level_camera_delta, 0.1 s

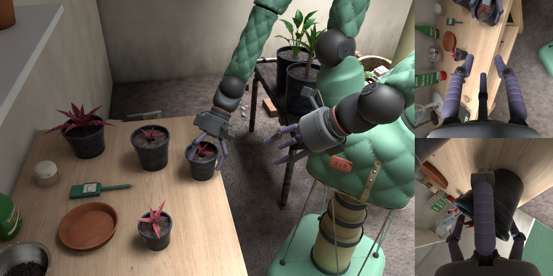R -32 685 761, -41 73 -55, 43 68 59, 102. L 155 507 606, -63 70 32, 63 24 74, 45. Camera 741, -1 61 79, 100 1 0

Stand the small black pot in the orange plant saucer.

R500500500500500500478 L500500500
